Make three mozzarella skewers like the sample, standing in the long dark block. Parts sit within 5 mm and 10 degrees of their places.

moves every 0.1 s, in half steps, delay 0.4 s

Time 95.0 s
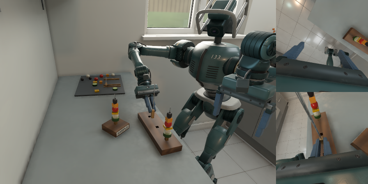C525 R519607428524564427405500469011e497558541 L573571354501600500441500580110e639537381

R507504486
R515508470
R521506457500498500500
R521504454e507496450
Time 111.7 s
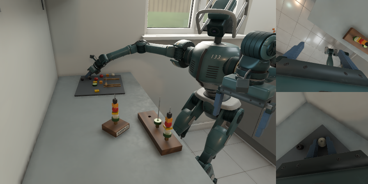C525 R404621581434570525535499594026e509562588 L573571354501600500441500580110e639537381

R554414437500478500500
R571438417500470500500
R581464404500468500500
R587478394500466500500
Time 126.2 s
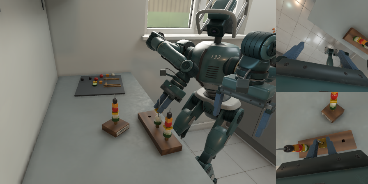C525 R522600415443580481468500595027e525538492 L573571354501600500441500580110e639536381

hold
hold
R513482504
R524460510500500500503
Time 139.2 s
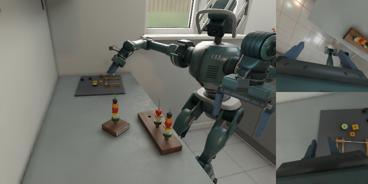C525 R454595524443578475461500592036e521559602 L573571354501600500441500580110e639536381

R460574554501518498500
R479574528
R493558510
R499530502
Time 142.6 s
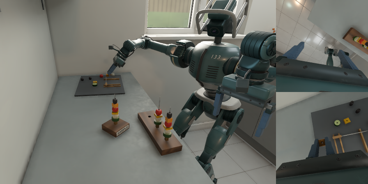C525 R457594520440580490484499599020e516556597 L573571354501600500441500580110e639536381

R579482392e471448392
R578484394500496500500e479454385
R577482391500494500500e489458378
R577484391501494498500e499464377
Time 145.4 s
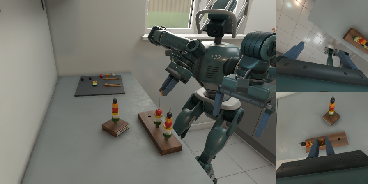C525 R525577416444580481468500595020e527530494 L573571354501600500441500580110e639536381

R501544498
R502560501
R502558501
R500548500
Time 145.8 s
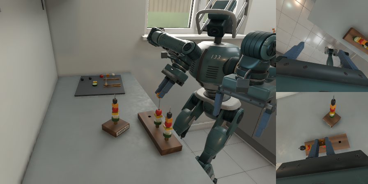C525 R522579415443580481468500595020e526531495 L573571354501600500441500580110e639536381

R500532500
R500518500500500500514
R500508500
hold
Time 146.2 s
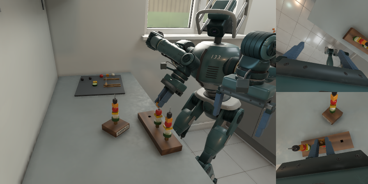C525 R523591415443580481468500595020e525536493 L573571354501600500441500580110e639536381

hold
hold
hold
R512480504
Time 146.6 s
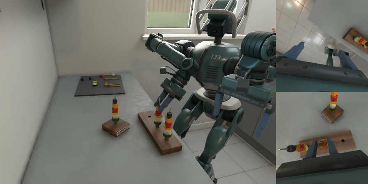C525 R523594415443580481468500595034e524538493 L573571354501600500441500580110e639536381

R523460512500500500503
R530436526
R520424541
R477442564499500502500
R430470586498502504500e445472589
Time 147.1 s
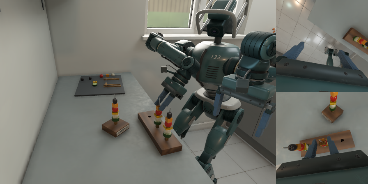C525 R524592415443580481468500595034e524537493 L572571354501600500441500580110e639536381

R408488595
R406492594501502503500
R406492594
R404492593501500503500
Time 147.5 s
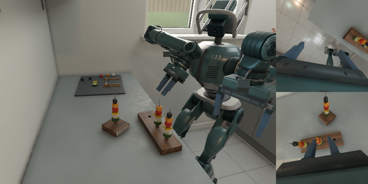C525 R523579426442579481468500595037e522529500 L573571354501600500441500580110e639536381

R404492593498500504500
R406494594498502504500e481514614
R406492594
R407490592501502503500
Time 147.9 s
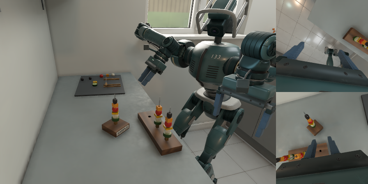C525 R503577447441579481469500595037e509528523 L573571354501600500441500580110e639536381

R407494592501502503500
R406500594500502504500e507532597
R407506597e513536591
R409510597498502504500e518538585
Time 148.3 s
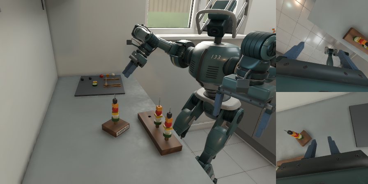C525 R482575467440577480470501595037e504532549 L573571354501600500441500580110e639536381

R411518597e521538578
R414524596
R416532597500502504500
R418536597
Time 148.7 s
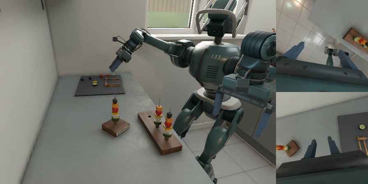C525 R462576488438576481470500596037e504539570 L573571354501600500441500580110e639536381

R420538598
R420538597498502504500
R419538596
R419538596500500504500
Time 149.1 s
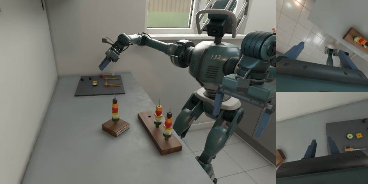C525 R444582508436575481471500596037e509548585 L573571354501600500441500580110e639536381

R419540596e508510511
R420540597499502502500e500504500
R421538595498502504500e491506491
R420542592e484506479
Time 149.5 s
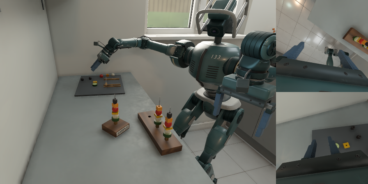C525 R426591529435573481472501596037e513555593 L573571354501600500441500580110e639536381

R431554580
R444562564499502502500
R466562537
R484552514
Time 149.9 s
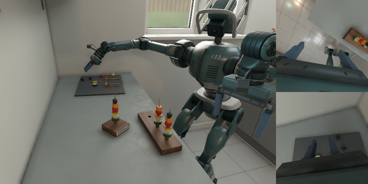C525 R409599550433572480472501596037e513557593 L573571354501600500441500580110e639536381

R496530500
R501510498
hold
hold
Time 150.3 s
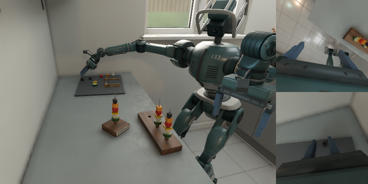C525 R398612562432571481473501596037e509561587 L572571354501600500441500580110e639536381

R497512501502500501497
R496524503
R497532501500500500497
R498530499
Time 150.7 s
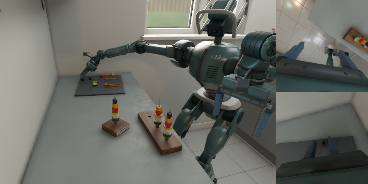C525 R398614562432571481473501596037e508562586 L573571354501600500441500580110e639536381

R500522500500500500497
R500512500
R500506500500500500497
hold
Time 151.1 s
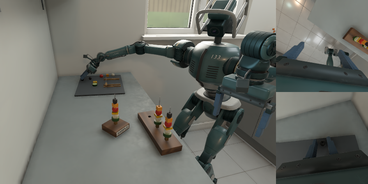C525 R398619563432571481473500596031e507564585 L573571354501600500441500580110e639536381

R500500500500500500497
hold
R502500501500500500497
hold
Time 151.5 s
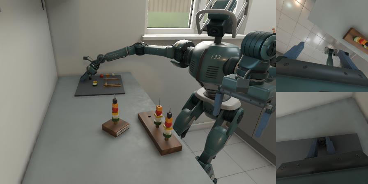C525 R398622563432571481473500596025e507565584 L573571354501600500441500580110e639536381

hold
R500478500500500500497
R501452498
R508422488500498500500
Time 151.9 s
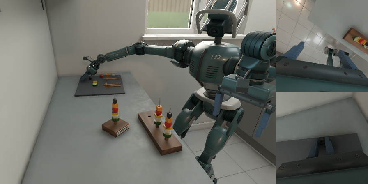C525 R398622563432571481473500596020e507565584 L573571354501600500441500580110e639536381

R521404475500494500500
R546408453500490500500
R566428430500488500500
R579454414500486500500
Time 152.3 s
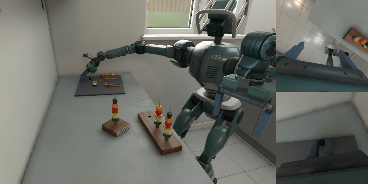C525 R398615562432571481473500596019e508563586 L573571354501600500441500580110e639536381

R587474407500484500500
R590484404500482500500
R591486403500482500500e513496511
R590486400500482500500
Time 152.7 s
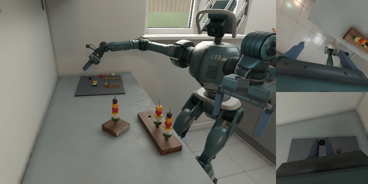C525 R409597551433571476466500594019e513558593 L573571354501600500441500580110e639536381

R592486401499482497500
R592490401499482497500
R590486400498482499500
R591486403500484500500
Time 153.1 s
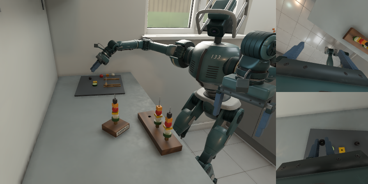C525 R428593530436570468455499589019e518559599 L573570354501600500441500580110e639536381

R591486403501482498500e476478468
R591486403501482498500e474468462
R591486403498482499500
R590486404498484499500
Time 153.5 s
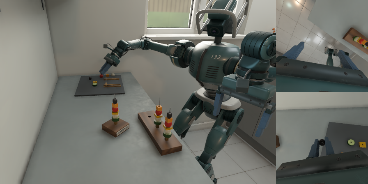C525 R451590507442570460443500582019e515557596 L573571354501600500441500580110e639536381

R589486403501484498500
R589486402501482498500e469458424
R591484403500482500500e473456420
R590484404500482500500e477460412
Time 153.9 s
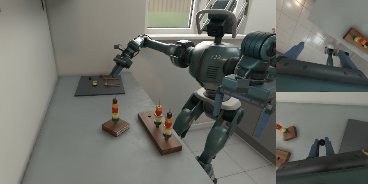C525 R468587488447570453434500575019e511552589 L573571354501600500441500580110e639536381

R590484404498482499500e483464404
R589486403498482499500e490464399
R590484404500484500500e496466395
R590484404500484500500e504468393
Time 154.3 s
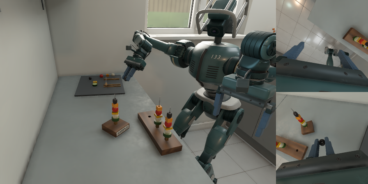C525 R490583465454571447424499565019e503541568 L573570354501600500441500580110e639536381

R590486404500482500500e511474394
R585486411498484499500e518480402
R576488419498486499500e522484411
R559488436500488500500
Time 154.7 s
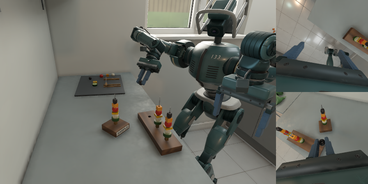C525 R507580447460571442417500556019e502536551 L573571354501600500441500580110e639536381

R542492456500490500500
R522496478
hold
hold
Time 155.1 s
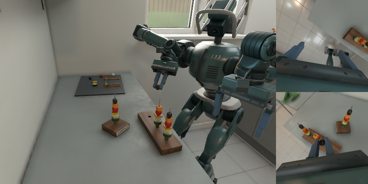C525 R525577428467571438412500547019e506531529 L573570354501600500441500580110e639536381

hold
hold
R492502485
R482502469
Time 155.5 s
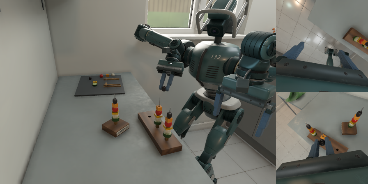C525 R529576424469571437410500544019e508530522 L573571354501600500441500580110e639536381

R478502460
R479502461
R485506472
R492510485
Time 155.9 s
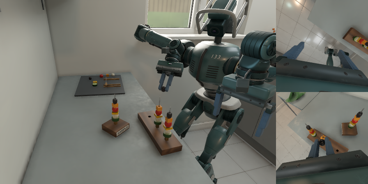C525 R528576422469571437410500544019e508530522 L573570354501600500441500580110e639536381

R496514494
R499522497
R500540500
R502554501e496516494
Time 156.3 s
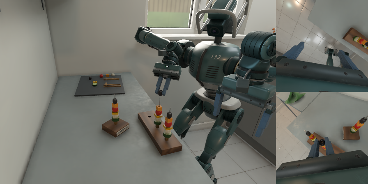C525 R524577415469571437410500544019e509533517 L573571354501600500441500580110e639536381

R502546501e496516494
R500530500500500500516e497512496
R500514500
hold
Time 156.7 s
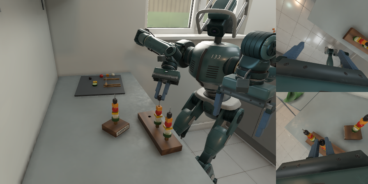C525 R523584414469571437410500544019e509535516 L573571354501600500441500580110e639536381

hold
hold
hold
R507486517
